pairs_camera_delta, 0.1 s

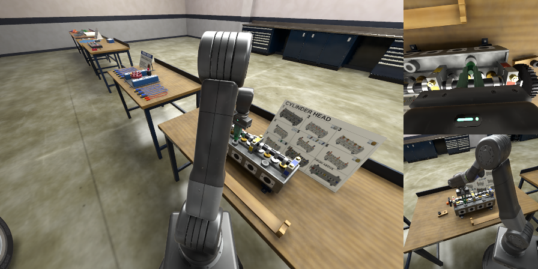R 192 -2 790, 0 76 65, -63 -51 58, 12. Base. Camera 703, 0 -75 -66

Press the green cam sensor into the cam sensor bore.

position x=+0 y=+1 z=+2 grip=-12 | base forward=+0 left=+0 turn_left=+0.0
